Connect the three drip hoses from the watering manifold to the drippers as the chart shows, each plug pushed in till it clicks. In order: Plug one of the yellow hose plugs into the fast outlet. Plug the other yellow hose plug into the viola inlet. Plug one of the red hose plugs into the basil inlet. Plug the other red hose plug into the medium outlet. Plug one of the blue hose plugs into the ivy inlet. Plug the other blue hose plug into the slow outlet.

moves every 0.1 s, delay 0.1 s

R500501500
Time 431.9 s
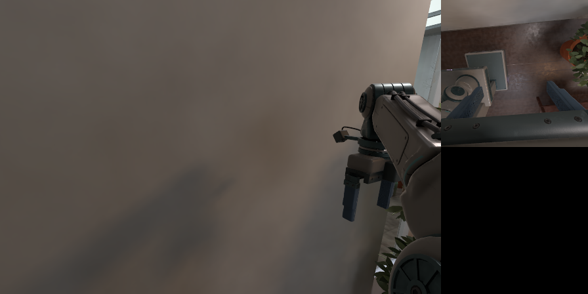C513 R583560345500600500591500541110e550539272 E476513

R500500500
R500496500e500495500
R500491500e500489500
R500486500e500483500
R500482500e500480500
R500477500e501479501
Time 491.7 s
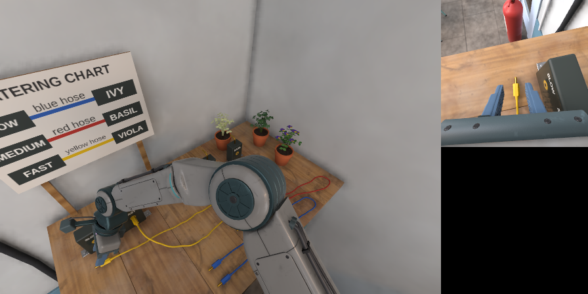C543 R415657298457586473447500585028e514564292 E546543

R500524501500501499500
R499527501
R499523500500501500500
R500517500
R501510500
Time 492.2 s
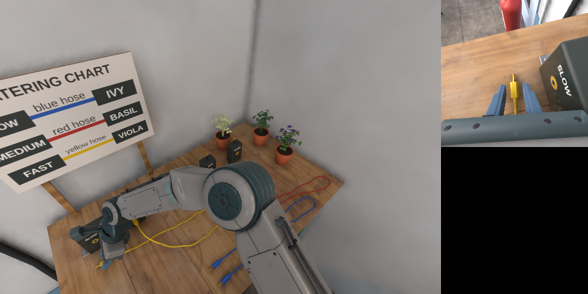C543 R414669298457587474449501586028e511570294 E546543

hold
R500501500
R500501500500500500472
hold
hold
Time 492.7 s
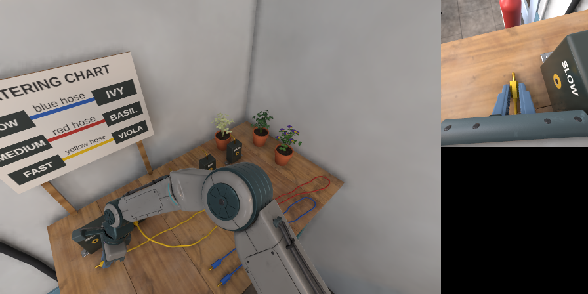C543 R414670299457586474449500586014e511571295 E546543

hold
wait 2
R501488500
R502475501500502500500
R510462509500507500500
R520459517500514500500
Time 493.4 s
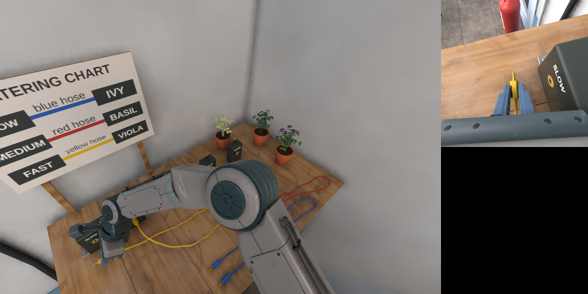C543 R415663299456586475451500587013e512568293 E546543

R532472527500521500500
R540489533500527500500
R544499536500530500500
R545501535500530500500
R547501533500530499500
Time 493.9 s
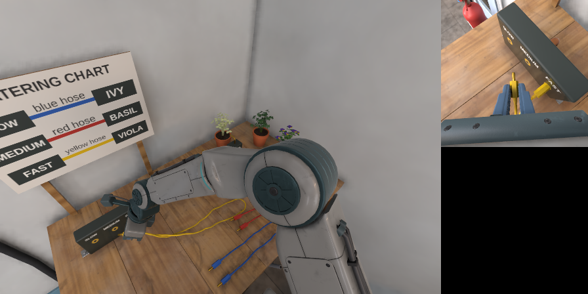C543 R434654315450586497494500600013e526551287 E546543

R548501532500530499500
R548501530500530500500
R549501529500530500500
R550502527500530499500
R548502525501530499500
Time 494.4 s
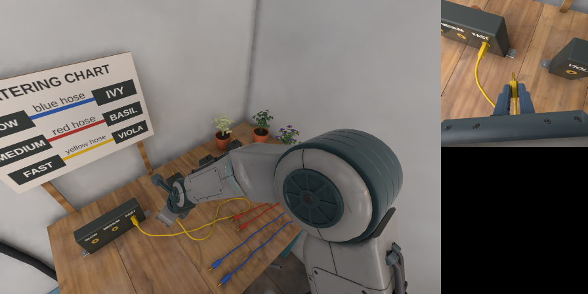C543 R463654333457587526553501585013e533540277 E546543

R536505529501527499500
R522508534500521500500
R504509530500512500500
R493506521
R492502510
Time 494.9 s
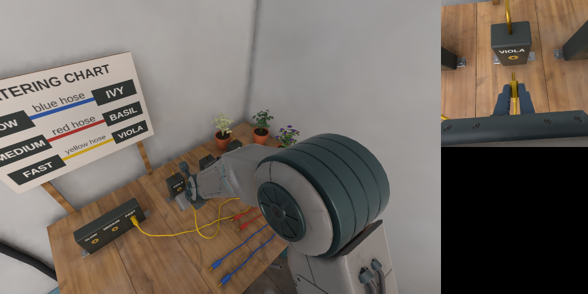C543 R473658347468587538577501564013e527541275 E546543

hold
hold
hold
hold
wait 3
R499499502
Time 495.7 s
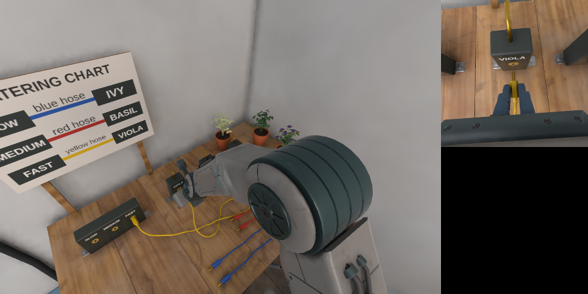C543 R471658349468586538577500564013e525543277 E546543

R498499504
R497499505500501500500
R497500505
R496500504
R497500504
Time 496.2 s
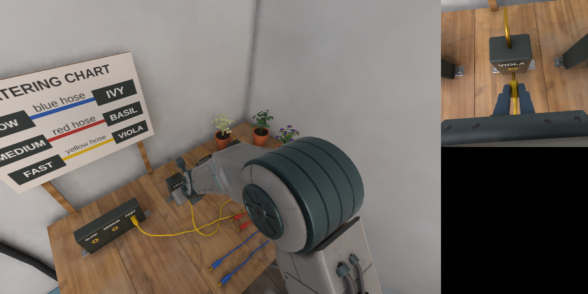C543 R469658351468587539577500563013e523544278 E546543

R497499504
R497499504
R496500505
R496500505
R496499505
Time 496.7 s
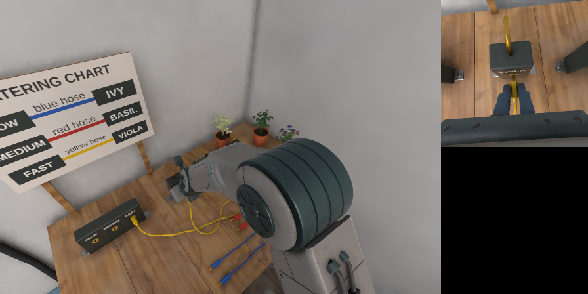C543 R468658354468587538577500563013e522546279 E546543

R495500506501500500500
R495500507
R495500507
R493500508
R492500510
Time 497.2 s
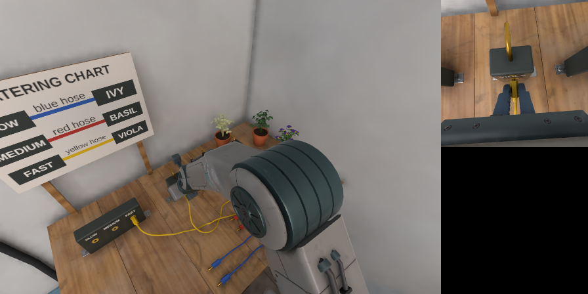C543 R466658355469587538577500564013e520547279 E546543

R492500511
hold
R493499509
hold
hold
R498499504
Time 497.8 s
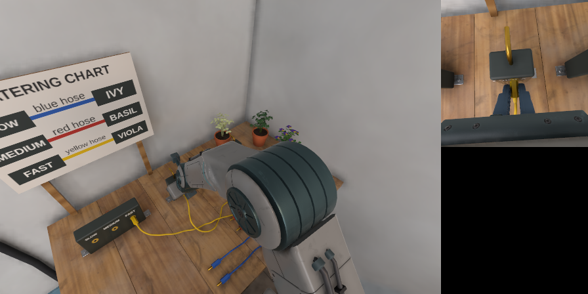C543 R466658356469588537577500564013e519548280 E546543

R501499500
R502499499
hold
R501499498
hold
R501499498500500500510
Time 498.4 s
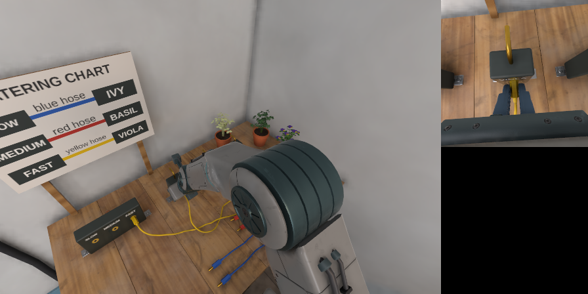C543 R466658355468586539577500563013e521547279 E546543

R502499498500500500509
hold
R500499500
R500498499500499500514
R504488494
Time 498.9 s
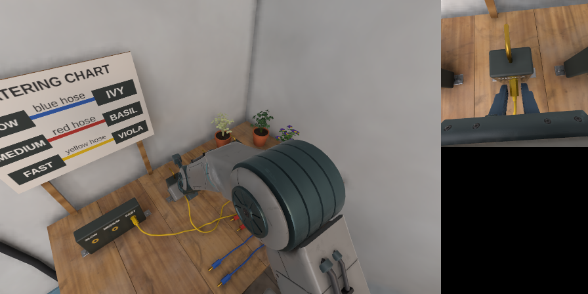C543 R467658355468586539577500563028e521546279 E546543

R511478489500498500500e511483485
R523478483499488499500e530481490
R534485479497477498500
R541493480497471497500
R541497480498468497500
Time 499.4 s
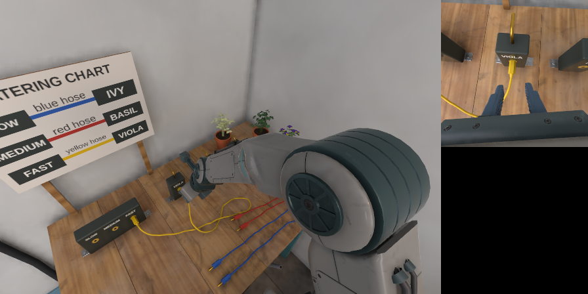C543 R478649347462588529561500579036e534539275 E546543

R540500480498467497500
R541501481498467496500
R542501481498467496500
R542500480499467496500e528502500
R543501481499467496500e524501498
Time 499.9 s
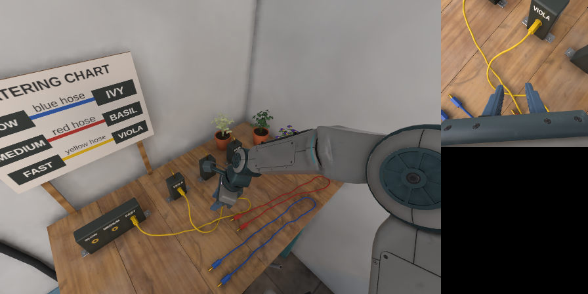C543 R500649337459591503505499600036e559539278 E546543

R543501482500467496500e521502499
R543504483500468496500e520502499
R541509483500470497500e517503501
R528516488500479498500e512507506
R514520494500489499500
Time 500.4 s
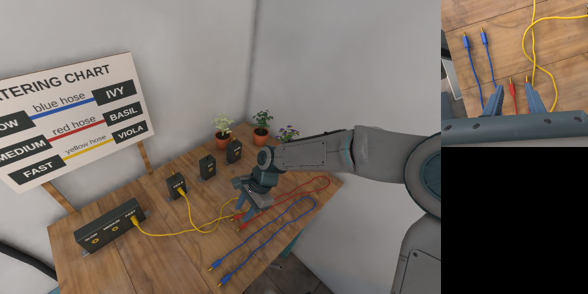C543 R522653328470594482448500586036e571540278 E546543

R505514498500496499500
hold
R500500500
R500500500
R500502500500500500492
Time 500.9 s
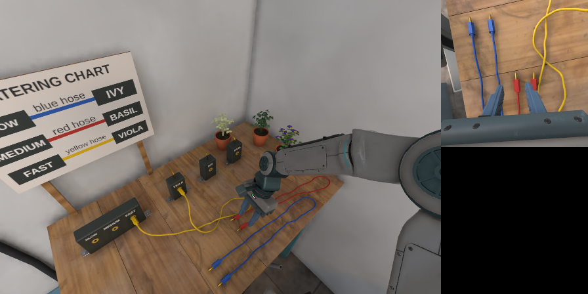C543 R524656327471594481445500584036e572542280 E546543

R499508500
R499515501
R499523502
R499527502501499500500
R499524501
